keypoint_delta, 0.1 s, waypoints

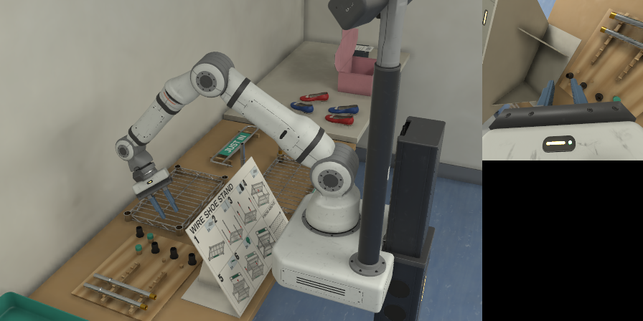R -251 997 1396, 45 83 -32, -89 41 -21, 32. Base. Camera 1196, -2 51 86, 100 3 0

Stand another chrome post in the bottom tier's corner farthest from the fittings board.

R469524466508496510514490489
